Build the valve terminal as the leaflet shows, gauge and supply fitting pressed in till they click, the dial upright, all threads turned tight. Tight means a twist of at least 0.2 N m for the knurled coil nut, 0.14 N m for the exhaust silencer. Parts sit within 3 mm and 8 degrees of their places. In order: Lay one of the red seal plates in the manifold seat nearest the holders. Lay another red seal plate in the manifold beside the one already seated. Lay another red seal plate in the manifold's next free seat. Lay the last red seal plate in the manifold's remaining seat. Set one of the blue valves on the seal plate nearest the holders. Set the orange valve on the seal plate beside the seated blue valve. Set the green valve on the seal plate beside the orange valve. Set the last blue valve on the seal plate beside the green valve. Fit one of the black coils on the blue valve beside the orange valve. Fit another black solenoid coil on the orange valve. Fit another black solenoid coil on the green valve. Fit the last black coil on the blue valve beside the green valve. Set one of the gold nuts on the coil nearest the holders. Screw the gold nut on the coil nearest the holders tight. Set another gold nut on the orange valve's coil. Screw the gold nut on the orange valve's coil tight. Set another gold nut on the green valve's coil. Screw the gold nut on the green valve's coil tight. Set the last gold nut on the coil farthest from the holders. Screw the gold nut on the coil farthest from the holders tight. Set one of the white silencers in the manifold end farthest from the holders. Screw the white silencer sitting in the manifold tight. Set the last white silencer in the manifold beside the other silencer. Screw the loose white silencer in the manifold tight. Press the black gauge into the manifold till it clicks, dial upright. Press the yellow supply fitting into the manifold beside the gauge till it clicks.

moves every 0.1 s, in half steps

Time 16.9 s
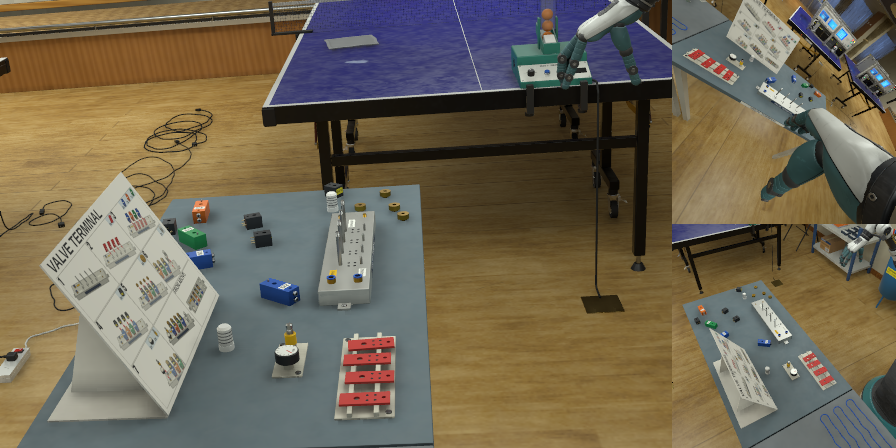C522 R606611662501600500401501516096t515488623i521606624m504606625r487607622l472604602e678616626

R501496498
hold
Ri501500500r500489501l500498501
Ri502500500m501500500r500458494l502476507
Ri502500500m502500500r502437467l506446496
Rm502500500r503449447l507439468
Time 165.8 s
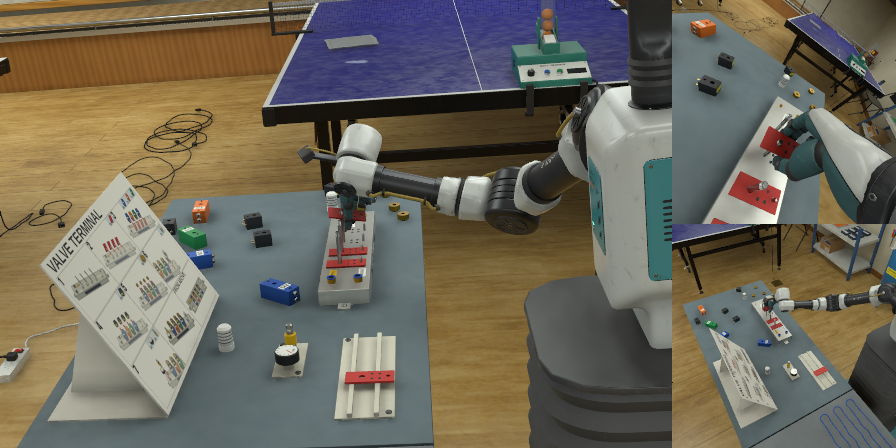C522 R492685711484598507504493600016t515531624i524562625m506562626r490540566l479539560e569657644

R503496495505496511500
hold
hold
hold
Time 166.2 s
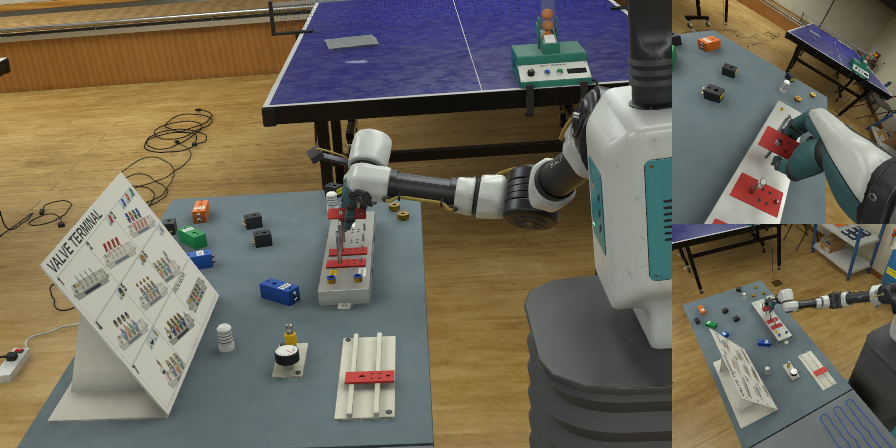C522 R491685711479597509502491600016t515531624i524563625m506562626r490540566l479539560e573656646

R501496498i500499500
hold
hold
hold
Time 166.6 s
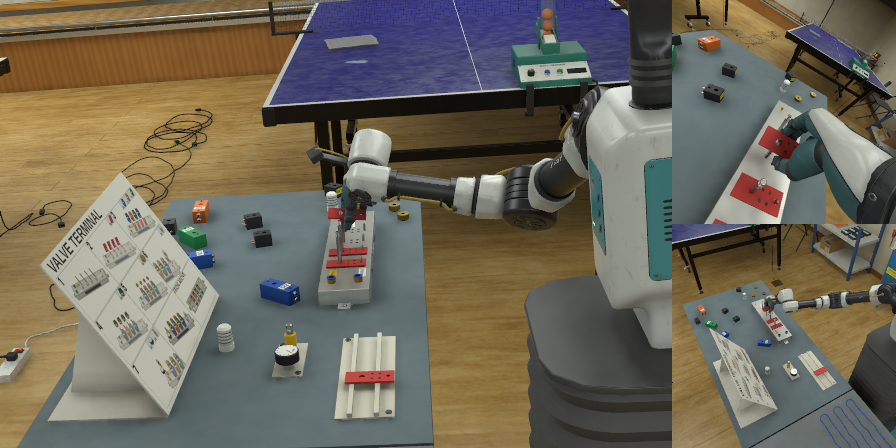C522 R491685711480597509502491600016t515531624i524563626m506562626r490540566l479539560e573656646

hold
R499496498i500498499
hold
hold
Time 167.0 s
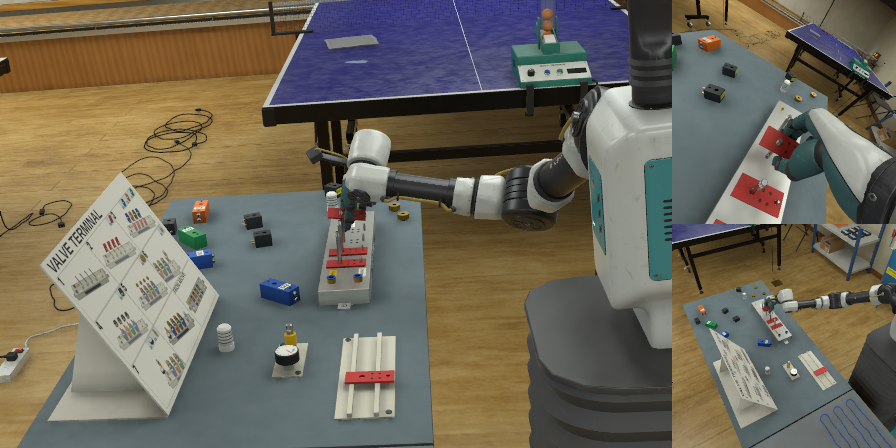C522 R491685711480597509502491600016t515531624i524562625m506562626r490540566l479539560e573657646

hold
Rt500490500i500510500m500510500
Rt500487500i501516500m500514500
Rt500488500i500515500
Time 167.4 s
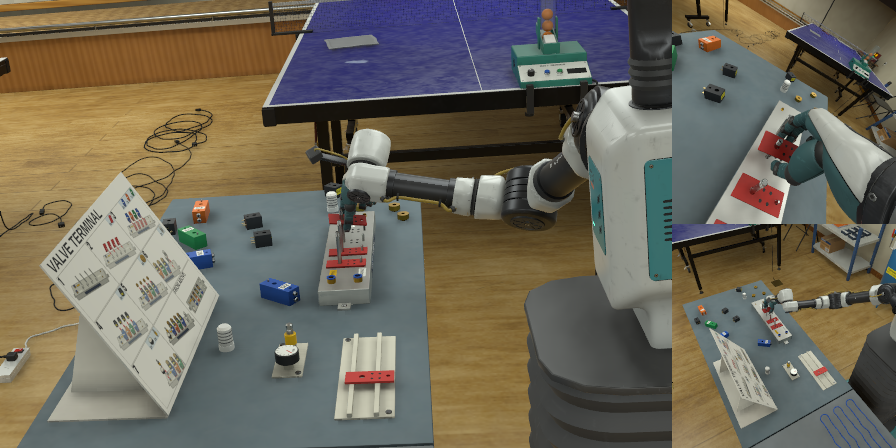C522 R491685711480597509502491600036t515522624i524573625m506573626r490540566l479539560e573657646

Ri500506500
hold
hold
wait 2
R501496498502500499500
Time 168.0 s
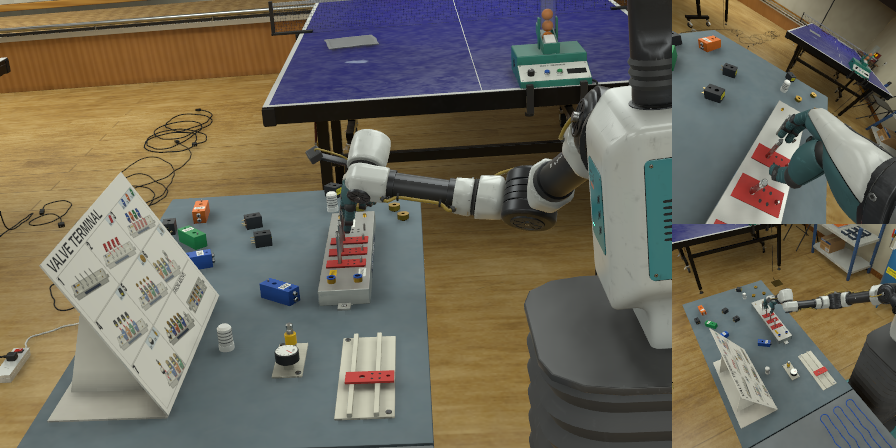C522 R491685711480597509502491600044t515518624i524576625m506576626r490540566l479539560e573657646

R501494498508502498500
R499494496511502495500
R499494496513504494500
R498494494513504494500
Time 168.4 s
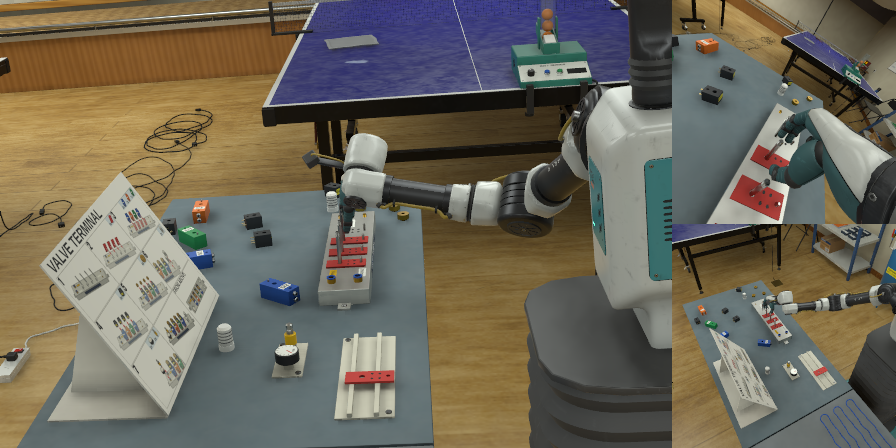C522 R491685711483597516503484599044t515518624i524576625m506576626r490540566l479539560e570659643

R499494496511504495500
R499490496511504495500
R499484496513504494500
R499478496513504494500
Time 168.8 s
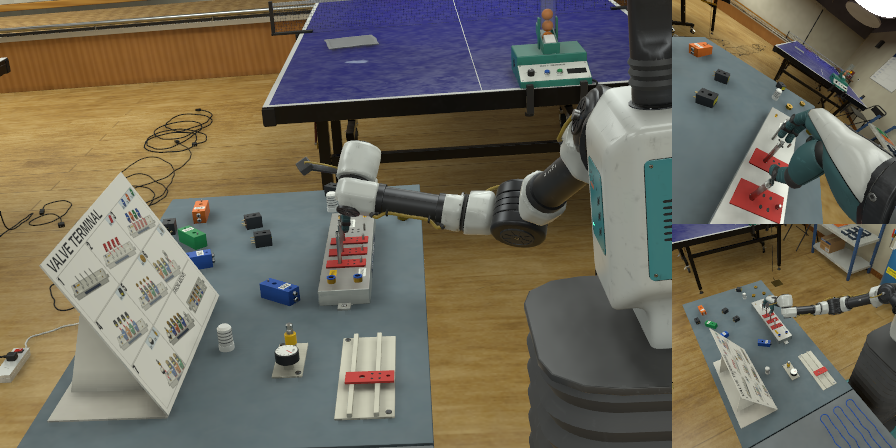C522 R490684711488596525505475597044t515518624i524576625m506576626r490540566l479539560e567661640

R499478496511502495500
R501484496509502495500
hold
R502494499
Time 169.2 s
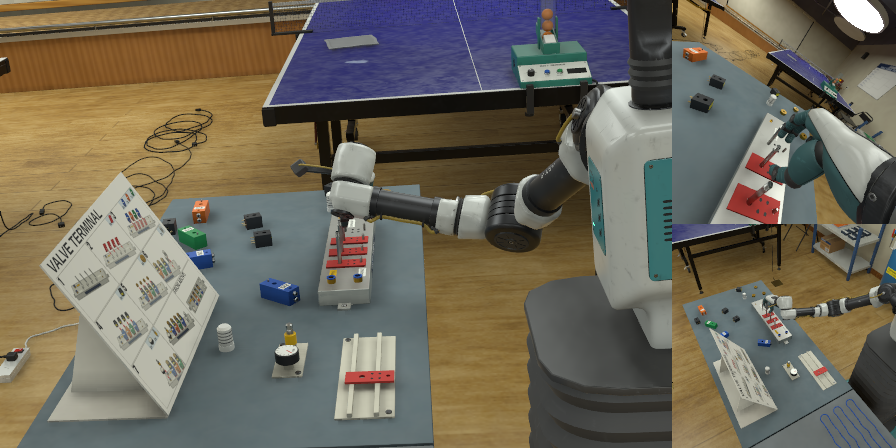C522 R490681710491595531506469595044t515518624i524576625m506576626r490540566l479539560e565662638

hold
hold
hold
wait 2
R503486497
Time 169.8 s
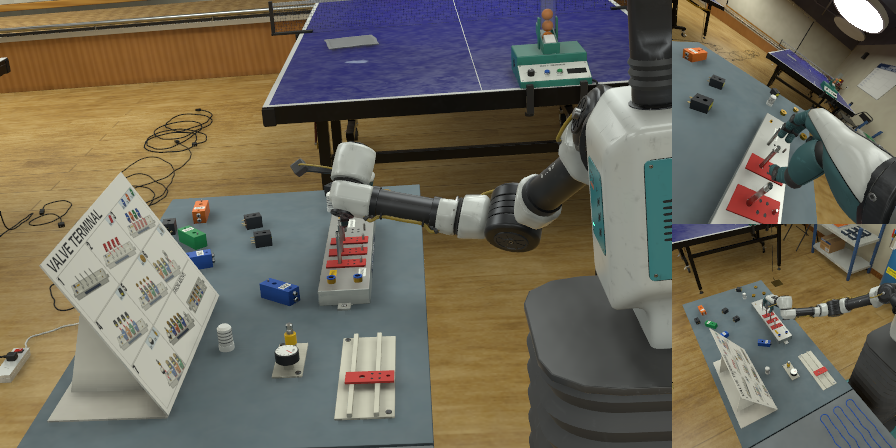C522 R490681711491595531506469595044t515518624i524576625m506576626r490540566l479539560e564662638

R503474497
R501458498
R501450498
R501458498
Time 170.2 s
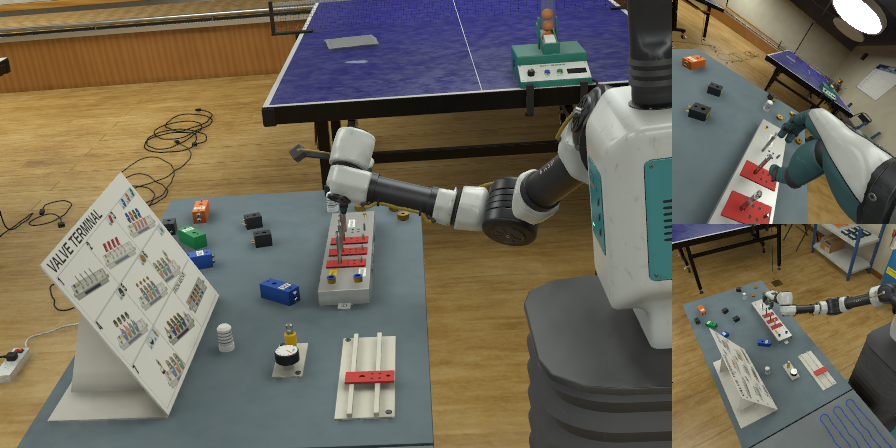C522 R490672711491595531506469595044t515518624i524576625m506576626r490540566l479539560e564660640

R501472498
R502484499
hold
hold
hold
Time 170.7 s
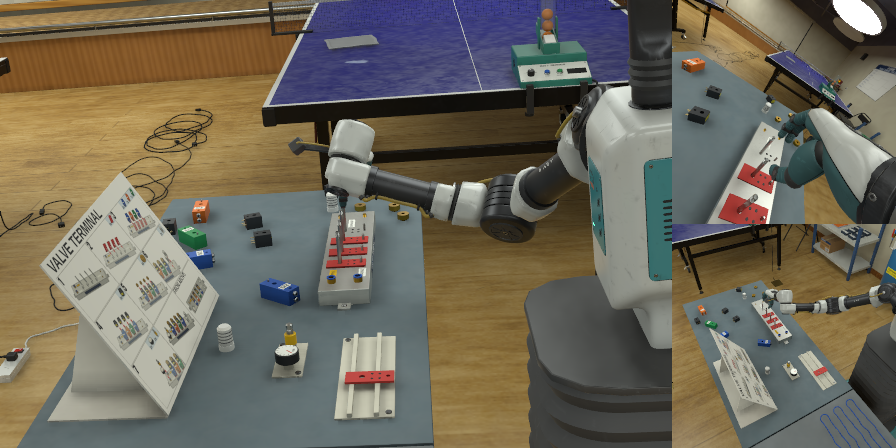C522 R490670711491595531506469595044t515518624i524576625m506576626r490540566l479539560e563659640

B499503500
B495512500
B491525501
B487537501
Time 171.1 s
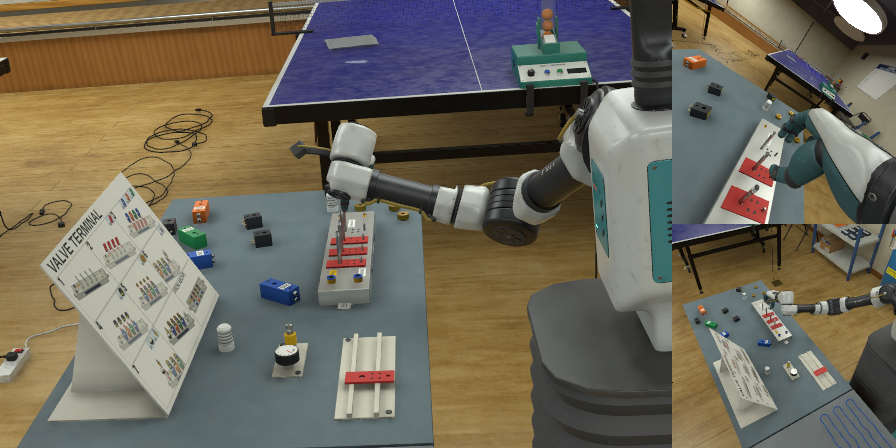C522 R491671707491595531506470595044t515518624i524576625m506576626r490540566l479539560e565659635

B483545501
R504492493 B481550501
B482549502
B484544502
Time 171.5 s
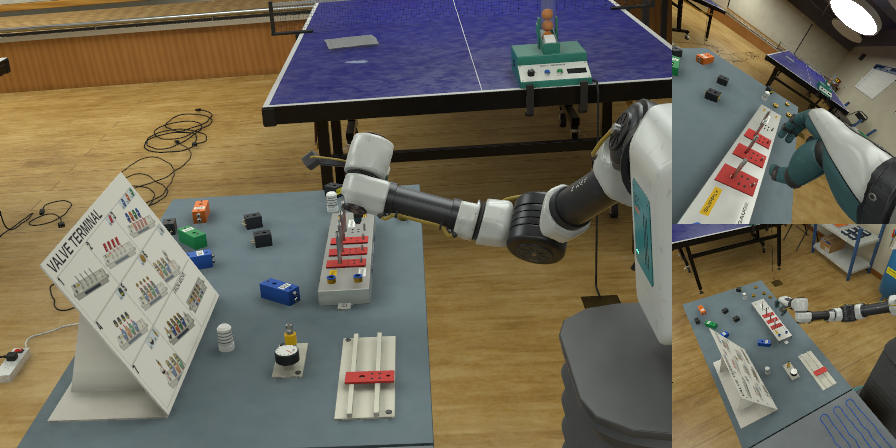C522 R498669683491594532506469595044t515518624i524576625m506576626r490540566l479539560e571659614

B486537501
B490526500
B495513500
hold
